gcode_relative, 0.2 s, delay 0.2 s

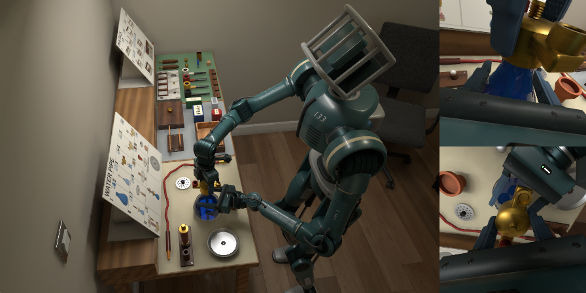R 498 30 165, 1 0 -100, -40 92 0, 53. L 511 24 96, 90 -39 -19, -40 -92 0, 72. Base. Camera 563 926 1291, -9 -70 -71, -99 13 0

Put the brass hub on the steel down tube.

T1 G91 G1 X0.1 Y-1.2 Z-0.4 A0.5 B0.1 C-25.5 S43.9
T2 G91 G1 X0.0 Y0.0 Z0.0 A0.0 B0.0 C0.0 S63.2
